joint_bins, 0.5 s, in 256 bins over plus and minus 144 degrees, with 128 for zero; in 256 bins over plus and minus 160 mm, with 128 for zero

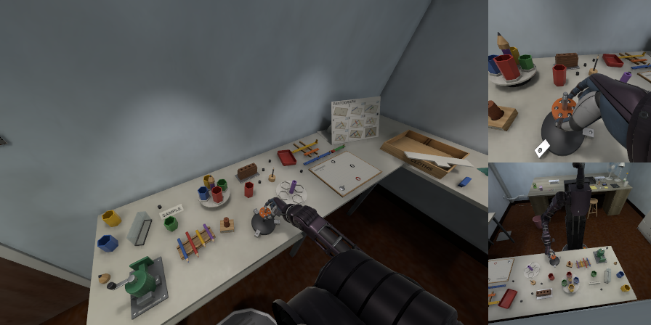R joints -27 37 11 115 32 -40 59, 393 -312 101, 35 47 -81, 80 -60 0, 28, tips 13 10 105, 13 64 105, 5 38 53, -8 36 47, -18 35 43. Torso joints 762. Base. Head -31 42. Camera 121 -45 710, 64 -38 -67, -51 -86 0

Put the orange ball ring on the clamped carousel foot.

130 126 123 118 128 136 124 40 128 128 128 128 128 128 128 128 128 128 128 128 128 128 128 128 128 128 128 128 128
